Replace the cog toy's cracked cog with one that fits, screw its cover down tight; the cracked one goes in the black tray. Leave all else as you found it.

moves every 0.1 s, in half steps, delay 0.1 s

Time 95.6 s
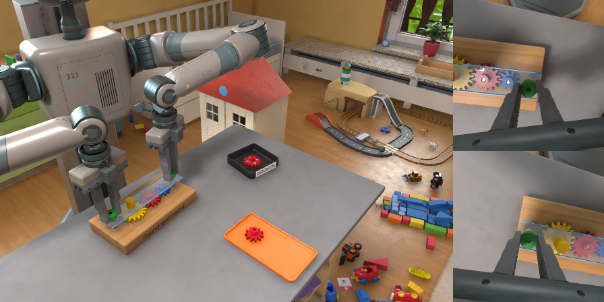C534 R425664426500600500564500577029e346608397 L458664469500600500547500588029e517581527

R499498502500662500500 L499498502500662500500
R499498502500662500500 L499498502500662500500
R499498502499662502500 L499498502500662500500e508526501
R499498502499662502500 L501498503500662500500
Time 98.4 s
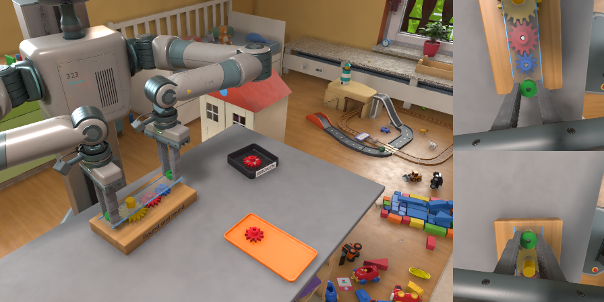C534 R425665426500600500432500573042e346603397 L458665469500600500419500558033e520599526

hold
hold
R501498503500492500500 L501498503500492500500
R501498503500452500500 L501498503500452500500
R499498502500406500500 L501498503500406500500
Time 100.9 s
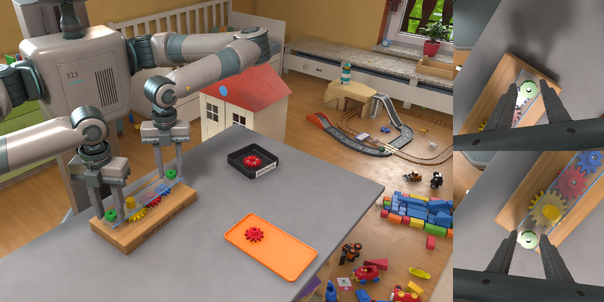C534 R425665426500600500600500497043e346608397 L458665469500600500599500517043e519586527

R499498502500338500500 L499498502500338500500
R499498502500338500500 L497498501500338500500e494476500
R499498502500338500500 L499498502498338499500
R499498502500346500500 L499500502498346499500
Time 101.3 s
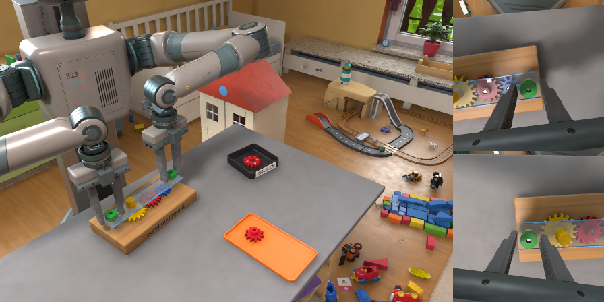C534 R425665426500600500568500573043e346608397 L458664469500600500552500585043e518583527

R499498502500384500500 L499498502498386499500
R499498502498430499500 L499498502499432502500
hold
L499498502499488502500
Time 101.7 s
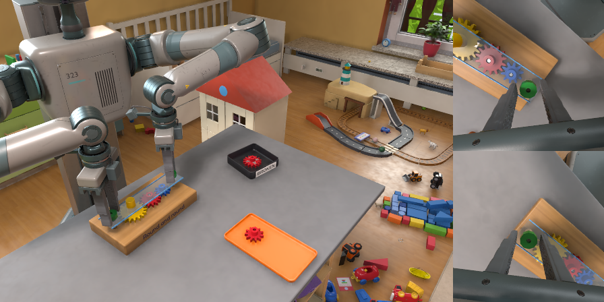C534 R425665426500600500508500600043e346609397 L458665469500600500488500599043e517579527

L499498502500496500500
hold
hold
R499498502500500500460 L499498502500500500460
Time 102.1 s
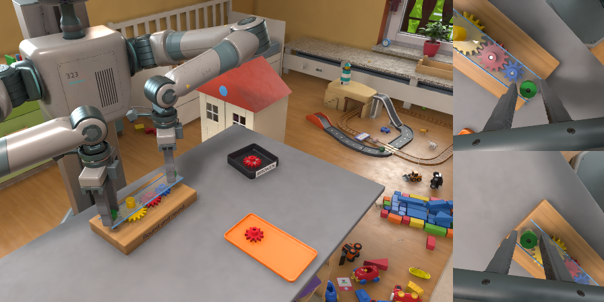C534 R425665426500600500503500600043e346609397 L458664469500600500483500599043e517579527

R499498502500500500460 L499498502500500500460
R499498502500500500465 L499498502500500500468
R499498502
R499498502500508500500 L499498504500508500500
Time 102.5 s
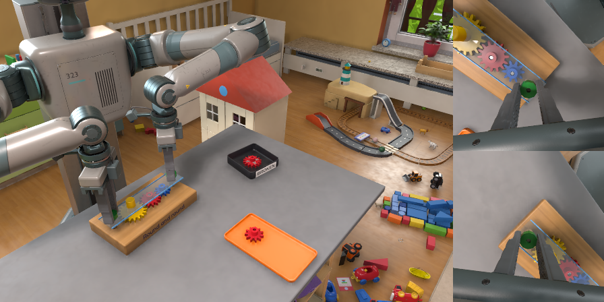C534 R425665426500600500503500600029e346609397 L458664469500600500483500599029e517579527

R499498502500548500500e502494501 L499500504500548500500e502506501
R499498502500594500500 L499500504500594500500
R499498502500632500500 L499500502500632500500
R499498502500650500500 L499500502500650500500
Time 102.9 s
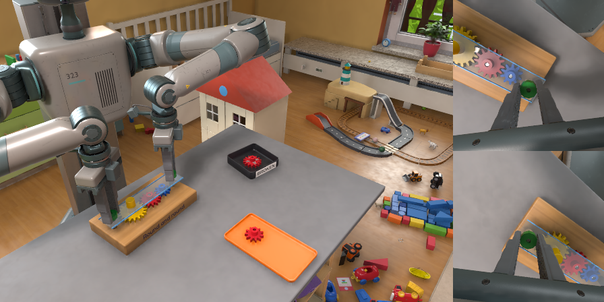C534 R425665426500600500538500593029e346609397 L458665469500600500519500598029e517581527

R499498502500658500500 L499500502500658500500e507528498
R499498502500660500500 L499500502500660500500
R499498502500662500500e503492499 L499500502500662500500
R499498502500662500500 L499500502500662500500
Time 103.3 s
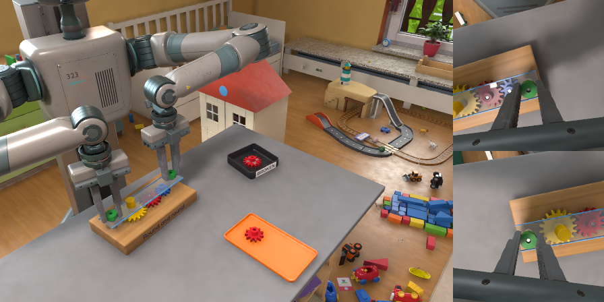C534 R425665426500600500594500535029e346608397 L458665469500600500585500553029e518585527

R499498502500662500500 L499500502500662500500
R499498502500662500500 L499500502500662500500e503524497
R499498502500662500500 L497500501500664500500
R499498502500664500500 L497500501500664500500
